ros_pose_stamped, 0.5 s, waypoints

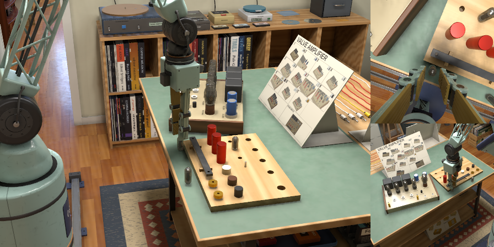R 521 102 79, 0 0 -100, 25 -97 0, 34. Camera 233 -1270 809, 19 87 -45, 98 -22 0
pose: {position: {x: 0.5206, y: 0.1022, z: 0.0785}, orientation: {x: 0.992, y: 0.125, z: 0.000, w: 0.001}}
gripper: {position: 0.0335}

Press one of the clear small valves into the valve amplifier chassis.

pose: {position: {x: 0.5208, y: 0.1021, z: 0.0483}, orientation: {x: 0.992, y: 0.125, z: -0.003, w: 0.001}}
gripper: {position: 0.0005}
